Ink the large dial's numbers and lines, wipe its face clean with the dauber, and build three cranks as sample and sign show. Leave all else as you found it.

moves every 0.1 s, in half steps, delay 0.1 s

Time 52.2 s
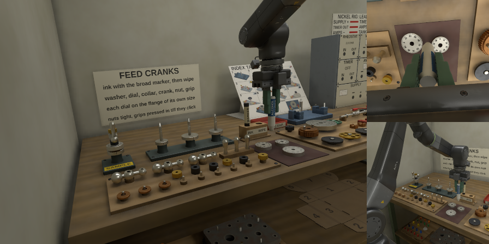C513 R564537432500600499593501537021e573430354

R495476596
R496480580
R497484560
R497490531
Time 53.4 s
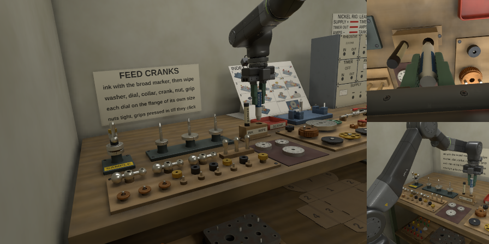C513 R563537457500600499593500536021e570444371

R500534498
R500534498
R500532498
R500528498
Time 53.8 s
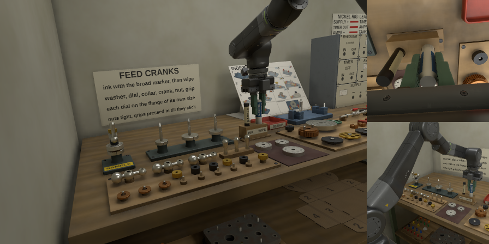C513 R563545457500600499593500536021e569447374

R502518498
hold
hold
R500498498
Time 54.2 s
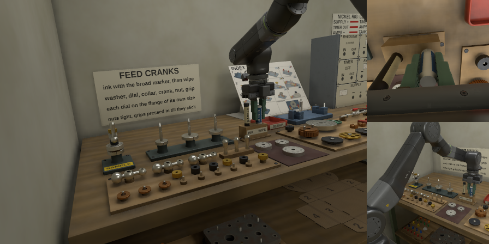C513 R563549457500600499593500536021e569448375

R500498498500500500515
hold
hold
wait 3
R500494498
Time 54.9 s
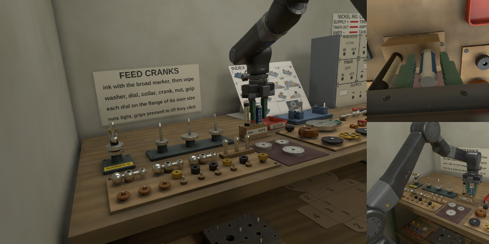C513 R563549457500600499593500536036e569448375

R500478498
R500458498
R500438498
R497428494
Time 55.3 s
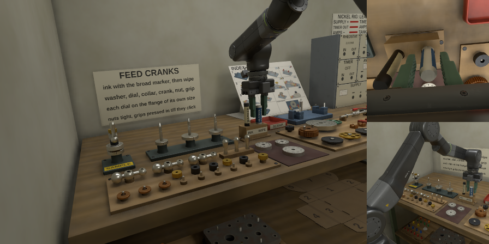C513 R563545457500600499593500536036e570447373

R480432477
R456446457
R436468438
R426488428
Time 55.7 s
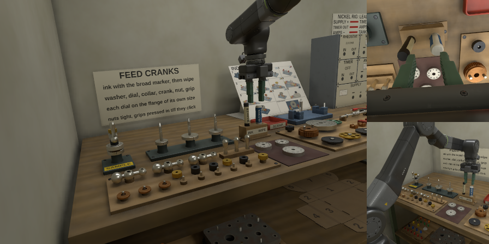C513 R558531453500600500593500536036e569440366

R422500427
R422506427
R423514424
R425516424
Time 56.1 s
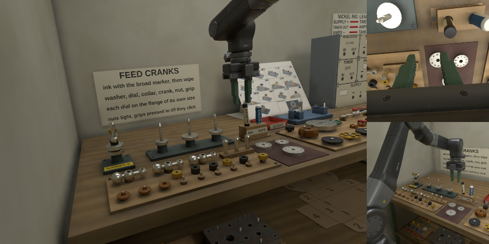C513 R542530437501600500593500536036e563434356

R424518426
R424518428
R426520428
R426520426
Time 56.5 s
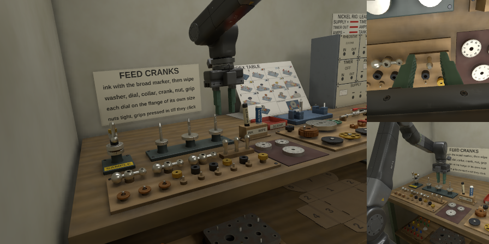C513 R525535421501600500593500536036e556431347

R424518426
R424518426
R426518428
R426520428
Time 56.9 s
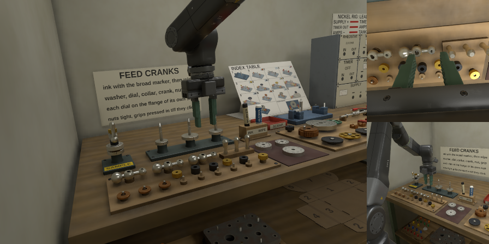C513 R508539406501600500593500536036e549430340

R426520428
R426518426500498502500
R426518426
R426518428
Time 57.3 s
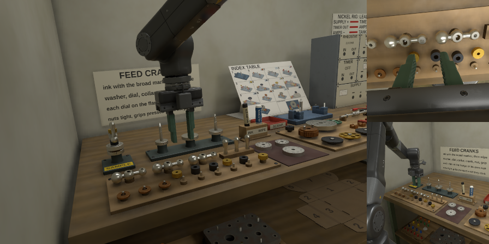C513 R491544390500600500593500537036e541431333

R426520428
R426518426
R426518426
R428518430
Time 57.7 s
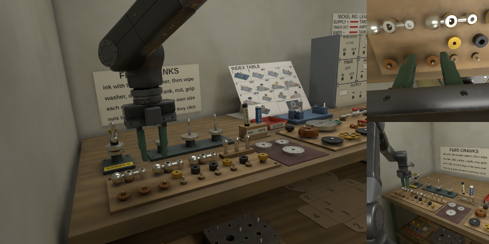C513 R474548374500600500593500537036e532434327

R441516442
R455510455
R477504476
hold
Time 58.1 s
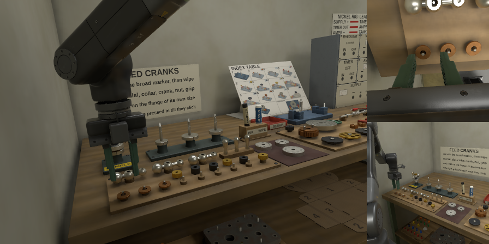C513 R461552361500600500593500537036e524438321

R502498500
hold
hold
hold
R504498499
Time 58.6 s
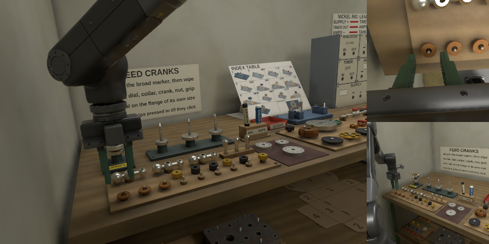C513 R460552360500600500593500537036e523439321

hold
R504496501
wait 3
R503520495
R503540493
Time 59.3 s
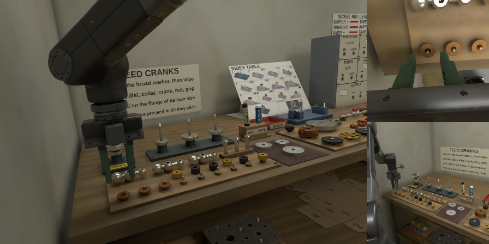C513 R460552361500600500593500537036e523439321

R503544495
R502534498
R502518500
R504506499
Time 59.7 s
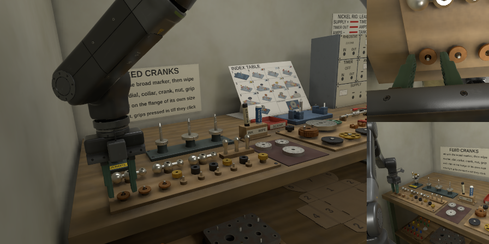C513 R460560360500600500593500537036e520442322

R504500499
hold
R502500500502500500482
hold
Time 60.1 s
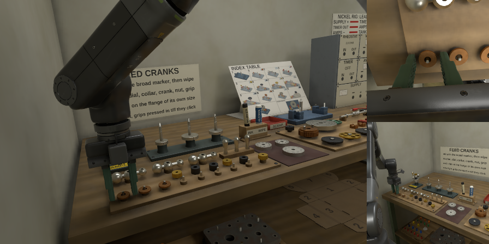C513 R460562360500600500593500537036e519443322

R502498498500500500500
hold
hold
hold
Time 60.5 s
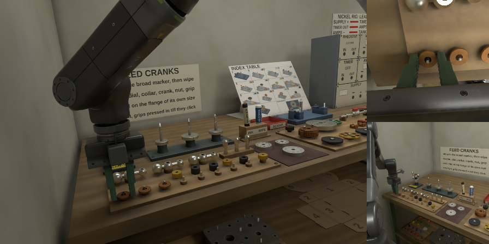C513 R460562360500600500593500537027e519443322

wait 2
R502484500
R503470506
R510454531
R515448560
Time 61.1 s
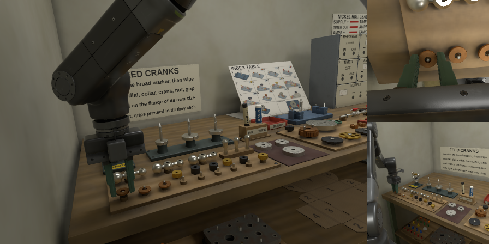C513 R460559361500600500593500537027e521441322

R519450584
R523460595
R524462597
R524462597
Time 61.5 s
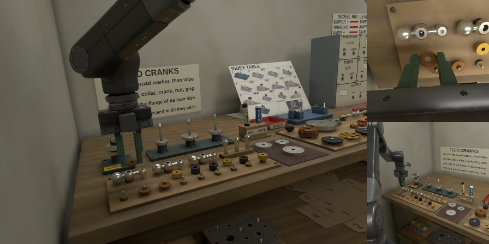C513 R464549377500600500593500537027e525440329

R524462597
R524462597
R522462598
R522462598
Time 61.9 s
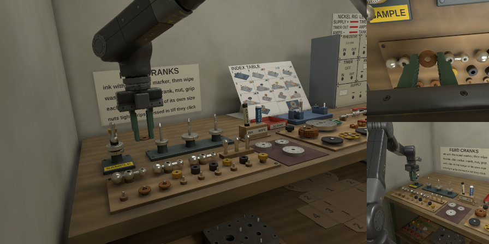C513 R468541399500600500593500537027e528443339

R524462597
R523464593
R520470578
R515476558
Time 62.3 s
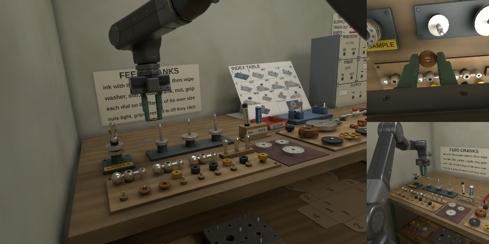C513 R473533420500600500593500537027e529449350

R510484531
R506494509
hold
hold
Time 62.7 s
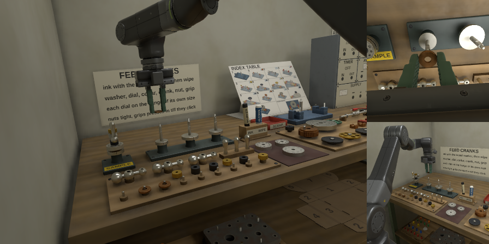C513 R475530428500600500593500537027e529453355

R503528493
R504558489
R504560491
R504544497
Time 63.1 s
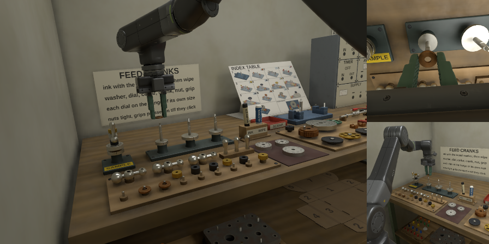C513 R475536427500600500593500537027e528454355

R502542500
R502548498
R502550500
R502542500
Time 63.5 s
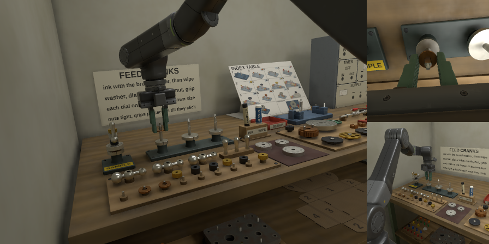C513 R475547427500600500593500537027e527457357

R502526500
hold
hold
R502500498500500500510
